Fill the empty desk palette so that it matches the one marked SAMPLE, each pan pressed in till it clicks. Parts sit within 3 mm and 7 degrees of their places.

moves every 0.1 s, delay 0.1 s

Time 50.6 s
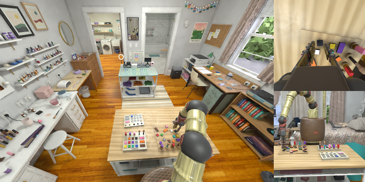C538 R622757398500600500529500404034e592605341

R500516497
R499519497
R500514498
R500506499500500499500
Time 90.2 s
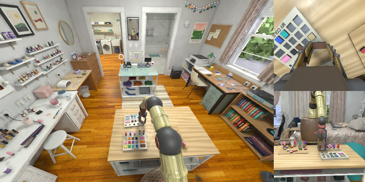C538 R519756424500600499589499454055e531610354

R453499521501484501500
R454498521501483501500
R453498522500484501500
R453498522501484501500e475537508
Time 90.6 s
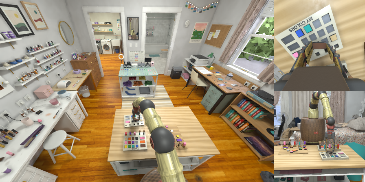C538 R500756433501600499597499476055e521619355

R453499522501484501500e476541508
R455500521501484501500
R459503518500484501500
R467505516501485501500
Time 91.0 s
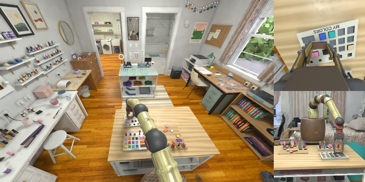C538 R480757442501600499600499499055e511633357

R481506509501490501500
R494507501
R501502498
hold
